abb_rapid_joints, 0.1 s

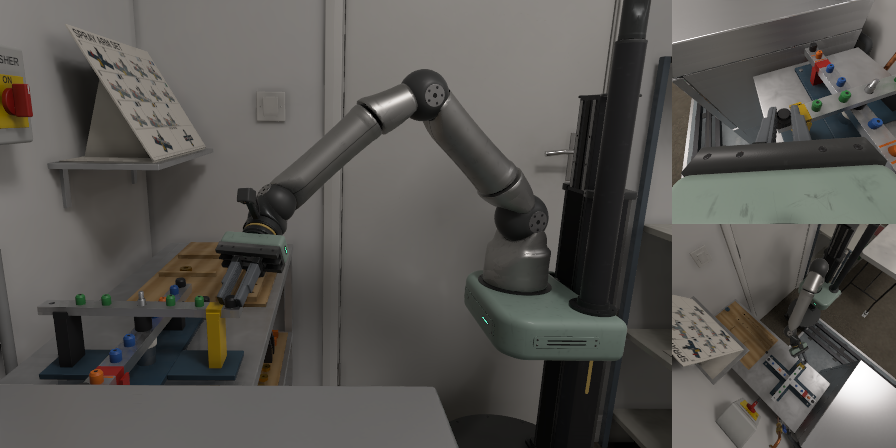R joints -20 40 -3 90 84 47 62, 632 365 121, 22 83 -52, 97 -26 0, 18. Torso joints 347. Base. Camera 478 1070 403, -1 -97 -23, -100 1 1
MoveAbsJ [-20.2,40.4,-2.6,90.1,84.1,47.1,61.9], vmax, fine, tool0;
g_MoveTo 18.4;
Set_torso [347.1];
Set_base [0.0,0.0,0.0];

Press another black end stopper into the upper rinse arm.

MoveAbsJ [-20.6,41.1,-2.9,89.9,83.3,46.8,62.7], vmax, fine, tool0;
g_MoveTo 0.5;
Set_base [0.0,0.1,0.0];
